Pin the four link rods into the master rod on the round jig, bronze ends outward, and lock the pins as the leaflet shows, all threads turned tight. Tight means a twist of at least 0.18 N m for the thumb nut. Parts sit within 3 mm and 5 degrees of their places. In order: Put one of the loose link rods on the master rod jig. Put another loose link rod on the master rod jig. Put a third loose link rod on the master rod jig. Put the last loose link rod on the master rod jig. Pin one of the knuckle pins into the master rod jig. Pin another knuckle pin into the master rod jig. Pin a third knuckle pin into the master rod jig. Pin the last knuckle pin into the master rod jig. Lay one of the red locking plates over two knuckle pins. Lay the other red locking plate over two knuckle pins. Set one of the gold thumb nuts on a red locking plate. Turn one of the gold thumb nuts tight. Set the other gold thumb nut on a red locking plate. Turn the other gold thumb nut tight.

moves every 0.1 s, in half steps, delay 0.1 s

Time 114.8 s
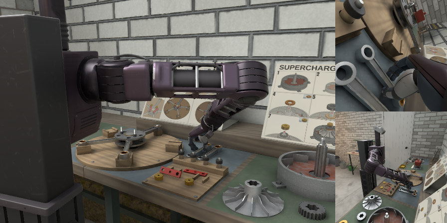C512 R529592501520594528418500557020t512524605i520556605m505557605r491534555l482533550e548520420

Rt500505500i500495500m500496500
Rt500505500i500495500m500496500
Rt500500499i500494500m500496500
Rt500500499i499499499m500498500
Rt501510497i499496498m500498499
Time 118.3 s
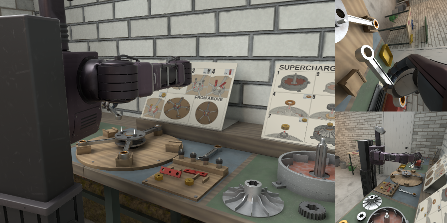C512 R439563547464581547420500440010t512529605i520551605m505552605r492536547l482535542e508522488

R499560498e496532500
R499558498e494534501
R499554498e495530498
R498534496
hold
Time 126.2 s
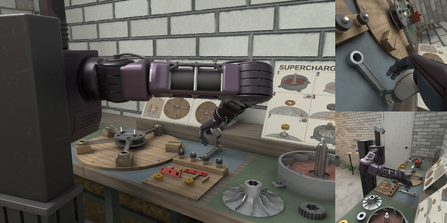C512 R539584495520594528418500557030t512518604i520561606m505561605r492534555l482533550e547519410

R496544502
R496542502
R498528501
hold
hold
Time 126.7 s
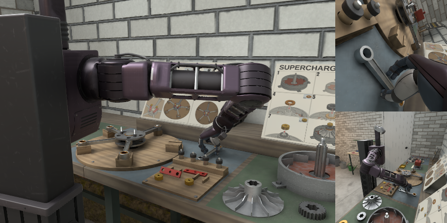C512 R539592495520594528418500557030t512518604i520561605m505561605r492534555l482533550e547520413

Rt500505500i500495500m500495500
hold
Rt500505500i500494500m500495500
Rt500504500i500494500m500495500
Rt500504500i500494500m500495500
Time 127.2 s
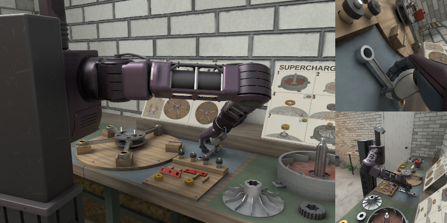C512 R539592495520594528418500557020t513523604i520556606m505556605r492534555l482533550e547520413

Rt500504500i500494500m500495500
Rt500504500i500493500m500495500
Rt500504500i500493499m500497500
Rt500504499i499496499m500498499
Rt501511496i499495497m499496497r500500498l500500499
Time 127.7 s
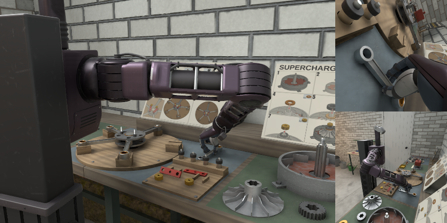C512 R538592495520594528418500557012t513525605i520549606m506550606r492534555l482533550e547520413

Rt502518493i498492496m499493496l500500498
Rt502516495i499492497m499494497r500500497
Rt501512496i499493498m500495498l501500498
R498500501500498500500r500500498l501500498
R498494501t501513496r500500498
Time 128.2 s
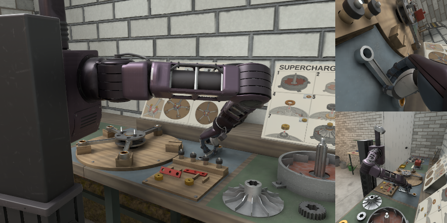C512 R539592495519594528418500557010t513527604i520550606m505550605r492533552l483533547e547520413

R498470501t501512496r500500498l500500498
R496440502r500500498l500500498
R494408505502504499500t501514495m500494497r500500498
R491388509504508500500t501513496m500494498r500500498l500500498
R484374518507514501500t502514495i498492497m499494497
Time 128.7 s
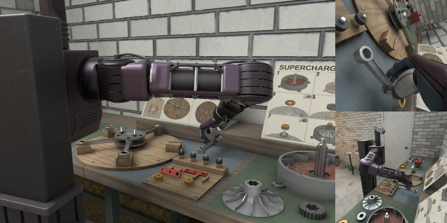C512 R538580495520594528418500558010t513527604i520550606m506550605r492533550l483533545e547519410

R480370529510520502500t502516495i498491497m499493497r499501499l500501499
R472374544513530505500t502517494m499492496
R465386558518540509500i498490496r500501499
R457416573521550517500r500501499l500501499
R450448583523558525500e503470549
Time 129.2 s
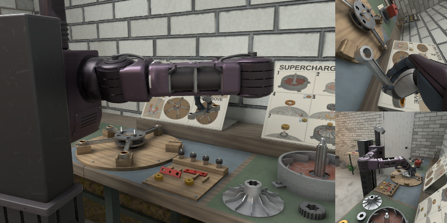C512 R532550507523591533438488577010t513527604i520550605m505550605r492534548l482534543e547514410

R448454586524558528500e502462561
R447436584524554528500
R455428569520546524500
R463432553516538519500
R477456531509524514500
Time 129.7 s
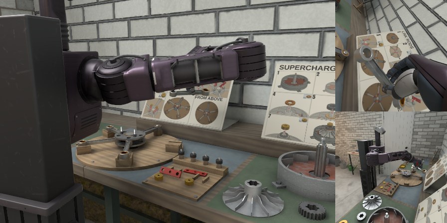C512 R522538524520590539475466591010t513527604i520550605m505550605r492535547l482535543e547507423

R488478512
hold
hold
R497498499
hold
hold
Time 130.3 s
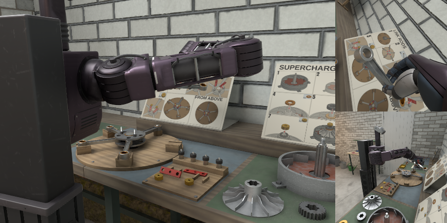C512 R520534527519590540483463591010t513527604i520550605m505550605r492535547l482535543e546505428

hold
R497500499
hold
hold
Rt501517494i499491497m500493498r500501499
hold
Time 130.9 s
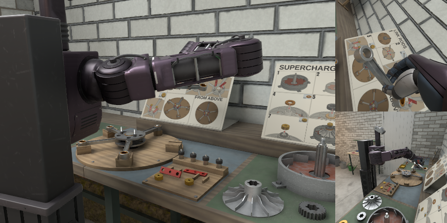C512 R521535527519590540483463591010t513527604i520550605m505550605r492535547l482535543e546505428

B500501499
B497508493
B493519483
B489531471
B487542461
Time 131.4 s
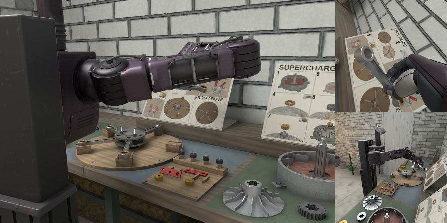C512 R519535523520590539487463592010t512527604i520549606m506550606r492536547l482535543e539505423

B484552453
B482559447
B481563442
B480565440
B481564442
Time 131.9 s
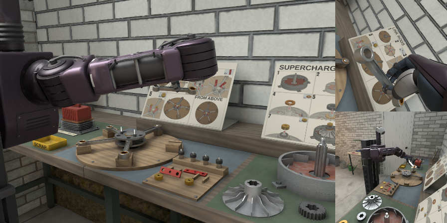C512 R505534507528590535504463593010t512527604i520549606m506550606r492536547l482535543e507505405

B481562444
B483555450
B485547457
Rt502517494m499492496 B488537466
B492525476
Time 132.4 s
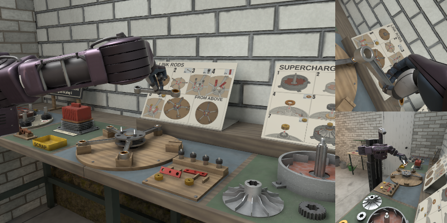C512 R490534495533590529520463591010t512527604i520549606m505550606r492536547l482535543e475505393

B496513487
hold
hold
hold
hold
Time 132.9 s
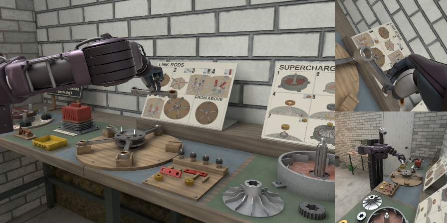C512 R490535493534590529522463590010t512527604i520549606m505550605r492536547l482535543e471505392

hold
hold
hold
R499502502498500499500
R505520510491502495500
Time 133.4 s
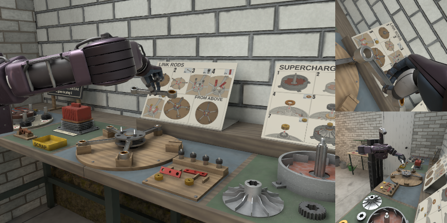C512 R489535493534590528522463590010t512527604i520549606m505550605r492536547l482535543e471505393

R512546520484504491500
R524574531476506488500
R533592536472508484500
R545600531463510479500
R547598525460512476500e513508590
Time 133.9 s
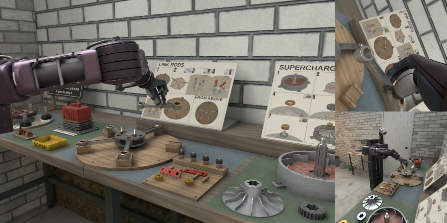C512 R496552499544589509524479595010t512527604i520550606m505550605r492536547l482535543e475507406

R528592529457512476500e508508602
R504582535463510479500e503514605
R488572529475506486500e499520581
R490562515488502492500
R496554502
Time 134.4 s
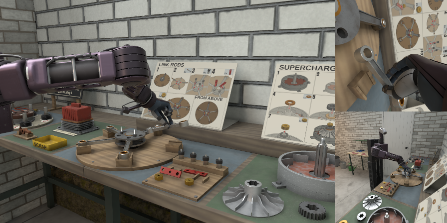C512 R500570504556582484529499596010t513527604i520550606m505550605r492536547l482535543e476509425

R497546497498500499500
R496528499
hold
R496498502
hold
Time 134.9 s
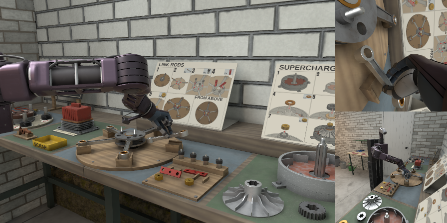C512 R500578504556581483529500596010t513527604i520550606m505550605r492536547l482535543e476515428

hold
hold
hold
R498494499
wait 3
R492494501503502497500
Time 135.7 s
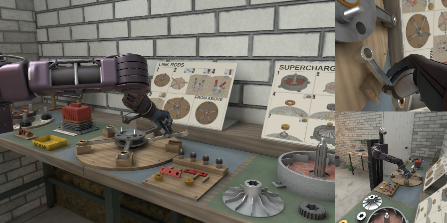C512 R500578504556581483529500596010t513527604i520550606m505550605r492536547l482535543e476514428

R487492502502502494500
R485494503
R486496504
R486498504
R488496505
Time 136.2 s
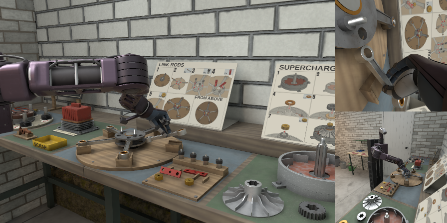C512 R498577505558580483530499595010t513527604i520550606m505550605r492536547l482535543e476515428

R490494502
hold
R496494499502500501500
R497494500502500504500
R500500500504500511500
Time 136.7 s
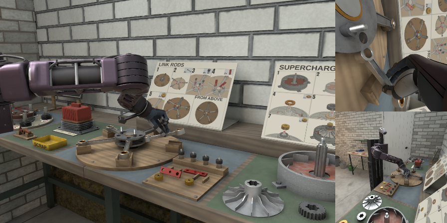C512 R497577505557581484530498595010t513527604i520550606m505550605r492536547l482535543e476515428

R500508500506500518500
R498514499507500522500
R497514500507500522500
R497514500507500522500
R494514500506500521500
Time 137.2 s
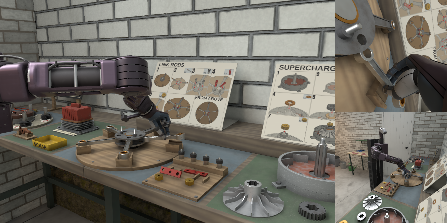C512 R497580505543590488530498595010t513527604i520550606m505550605r492536547l482535543e476516425

R494508500504500514500
R494502500
R497498500
hold
R497498500500500500500
R492500501500500503500e499492504
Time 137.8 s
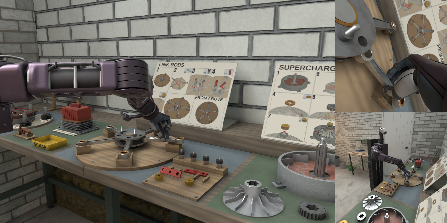C512 R496582505537592490530499595010t513527604i520550606m505550605r492536547l482535543e477517425

R483502504501498508500
R475502508502498510500
R475500508502498507500
R479500506
R487500502
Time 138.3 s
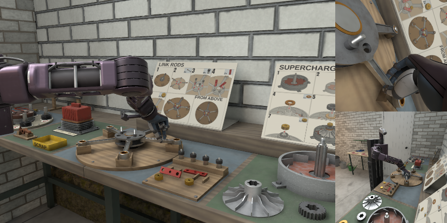C512 R493583506532594491529499596010t513527604i520550606m505550605r492536547l482535543e476516425

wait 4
R497498500t501513496i498492497m500494497
Rt500504499i499497499m500498499
Rt500499500i500501500m500501500
Rt500497500i500503500m500503500
Rt500495500i500505500m500505500
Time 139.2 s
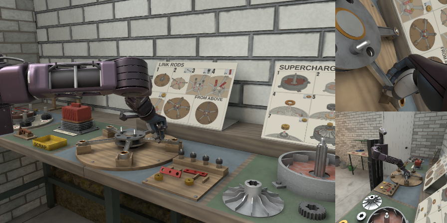C512 R491583507532594491529499596013t512525604i520551606m505551605r492536547l482535543e476516426

Rt500489500i500512500m500511500r500500503l500499503
Rt500493500i500510500m500509500r500499503
Ri500506500r500498506l500498505
Rr500500504l500499503
Rr500500503
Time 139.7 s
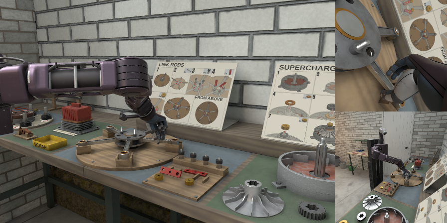C512 R491583507532594491529499596032t512517604i520562606m505561605r492534551l482533547e476516426

Rr500500502l500500501
Rr500499503l501499502
R497494500l501500502
R497472500
R501448496503500500500
R511438475517496501500
R526444448534492503500
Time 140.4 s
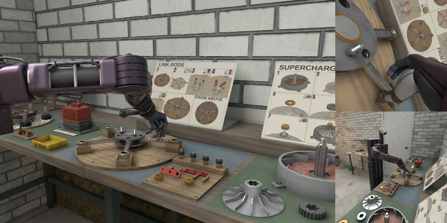C512 R492577506532594492529498596032t512517604i520562606m505562605r492534556l482533550e477513422

R546462416537492503500
R557480396529492503500e482508367
R560492396508496512500
R561494404491498523500e482480438
R553496422480500536500e491486474
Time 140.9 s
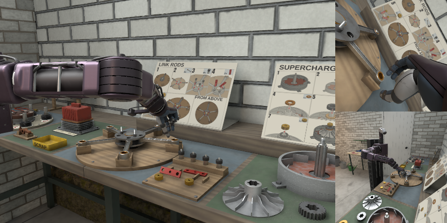C512 R503570486526596512524481595032t512517604i520562606m505562605r492534556l482533550e473513395

R542500441479498543500
R524514463484496537500
R510532482490496523500
R500534494
hold
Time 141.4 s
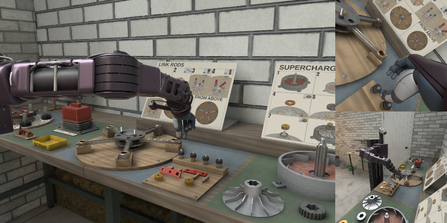C512 R511574475500600500525499597032t512517604i520562606m505562605r492534556l482533550e474514397

R497504500
hold
hold
R497516500
R497532500
R498540499
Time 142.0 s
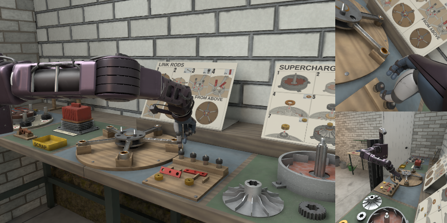C512 R511577475500600500525500597032t512517604i520562606m505562605r492534556l482533550e474515397

R497534500
R497522500
hold
hold
hold
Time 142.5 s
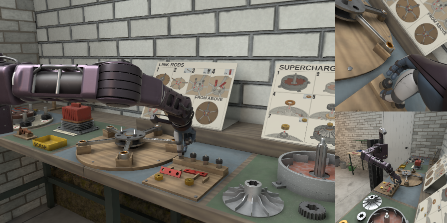C512 R511584475500600500525500597032t512517604i520562606m505562605r492534556l482533550e474517398

Rt500505500i500494500m500495500
hold
Rt500505500i500493500m500495500
Rt500504500i500493500m500495500
Rt500504500i500493500m500495500
Rt500504500i500493499m500495500
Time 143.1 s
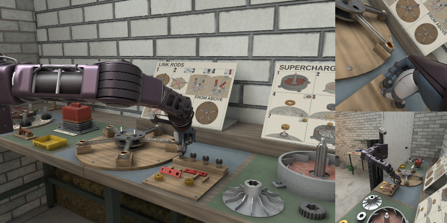C512 R511583475500600500525500597019t512522604i520553606m505555605r492534556l482533550e474517398

Rt500499500i500498499m500495500
Rm500495500
Rt501504499i499497499m500499499
Rt501510498i499495499m500499499r500500499l500500499
Rt501511498i499495499r500500497l500500498
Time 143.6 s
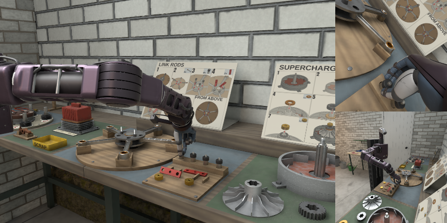C512 R511583475500600500525500597016t512522605i520550605m505551605r492534556l482533550e474517398

Ri499495499m500497499
R497492500t501508498i499494498l500500498
R497468500m500496498r500500498l500500498
R496436502r500500498e495470488
R492398506503498497500
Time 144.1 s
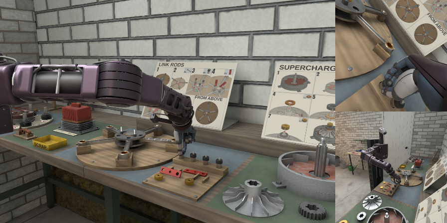C512 R511582475500600500525500597014t512524605i520550606m505551605r492533553l482533547e474517398

R480380514506494490500t501509498r500500498l500501498
R452396535515480470500t501511498r500500498
R421430559525466453500t501512497i499494498m500496498r500500498
R397462580527456450500r500501498l500501498
R388478591525452458500e506496518
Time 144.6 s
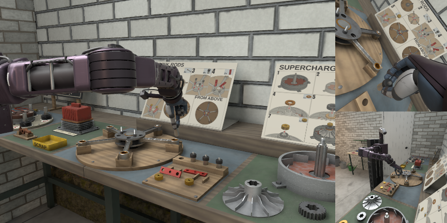C512 R501559483521597513509485598014t512524605i521550605m505551605r492533549l482534544e472510392

R388492594516450472500e514490549
R390498595506450484500e517482570
R391502597493450499500t502511497r499501499
R396504598481450510500
R401504600466452521500
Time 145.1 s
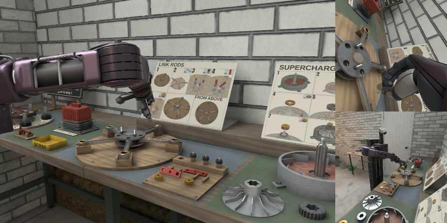C512 R476557506526592529467480592014t512524605i521550605m506551605r492535548l482535543e475505411

R405510595457454526500
R417518582455460528500
R435530560461470524500
R461542533476482516500
R481548513
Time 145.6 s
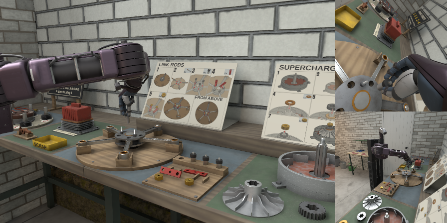C512 R458561523503600505442498582014t512524605i521550606m506551605r491535547l482535543e473508438

R496536499
hold
hold
hold
R496510502496500499500e497496510
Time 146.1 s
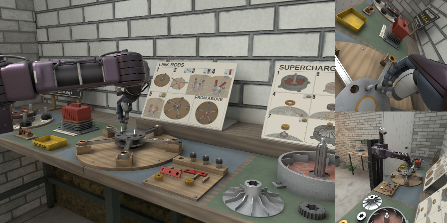C512 R456568524500600501440500580014t512524605i521550606m506551605r491535547l482535543e473513442

R495522503492500501500
R496530505
R496532502
R497532500498500499500
R497530500
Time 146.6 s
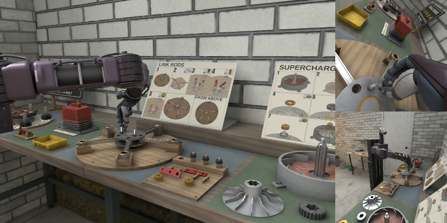C512 R455574525499600497440502580014t512524605i521550605m506551605r491535547l482535543e472515445

R497520500
R497508500
hold
hold
Rt501506498i499497499m500498499
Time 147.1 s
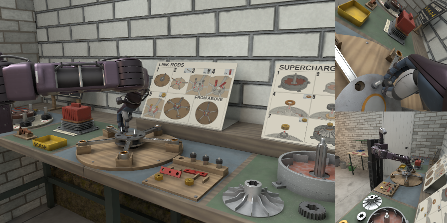C512 R455577525500600496439503580014t512524605i521550605m506551605r491535547l482535543e472517446

Rt501500500i500500501m500499500
Rt500498500i500502500m500502500
Rt500496500i500504500m500504500
Rt500492500i500511499m500510500r500500501l500500501
Ri499511499l501498502
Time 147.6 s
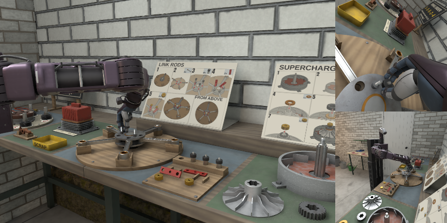C512 R455577525500600496439503580018t512521605i521552606m506553605r491535547l482535543e472517446

Rt500497500i499507500r500499505l500498504
Rr500499504l500499503
Rt500502500l500500502
Rr500500502l500500501
Rt500501500l500500501
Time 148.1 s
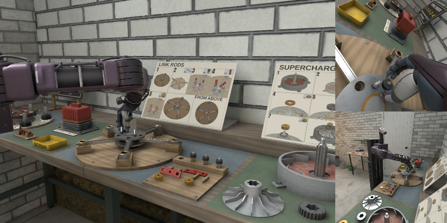C512 R455577525500600496439503580032t513517605i520562606m506562605r492534553l481533547e472517446

Rr500500502l500500501
R497484500l501500501
R498456499r500500502l501500501
R513438485511508493500l501500501e511460462
R538444459529518485500l500500501e523454412
R566466432542528475500l500500501
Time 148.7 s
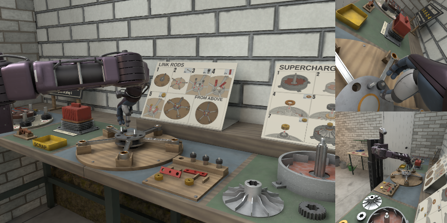C512 R459569522504600503444500583032t513517605i520562606m506562605r492534555l482533549e474511438

R585488412549534471500l500500501
R592500408545538472500
R593504406537540479500
R594504409523540485500
R599506408511542493500
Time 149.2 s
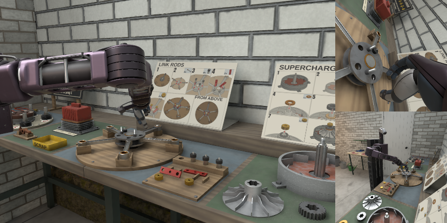C512 R479567504527592529466480592032t513517605i520562606m506562605r492534555l482533550e476509410

R602506411502542501500
R604504412495542512500e483498440
R607504412486542522500e487490463
R609504412481542534500
R603506420476540543500
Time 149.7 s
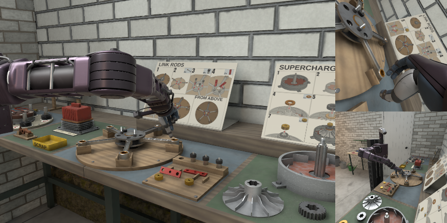C512 R507569480525596514505484599032t513517605i520562606m506562605r492534555l482533550e472512392

R591506430478534547500
R563516451483526538500
R535534472490514523500
R513538488494506510500
R503524497
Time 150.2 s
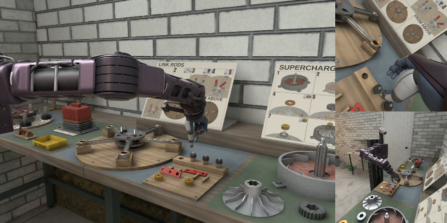C512 R520575468500600501525500597032t513517605i520562606m506562605r492534555l482533550e474515397

hold
hold
hold
R496514502
R494530500
R496538499
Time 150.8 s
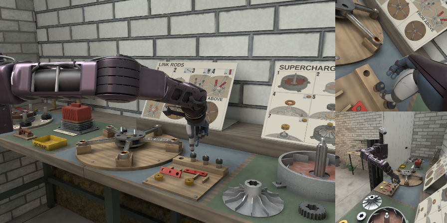C512 R520578468500600500525500597032t513517605i520562606m506562605r492534555l482533550e474516398

R497532500
R499520502
hold
hold
hold
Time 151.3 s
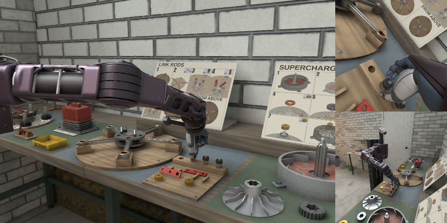C512 R520583468500600500525500597032t513517605i520562606m506562605r492534555l482533550e474518398

Rt500506500i500494500m500495500
hold
Ri500493500m500495500
Rt500505500i500493500m500495500
Rt500504500i500493500m500495500
Rt500504500i500493499m500495500
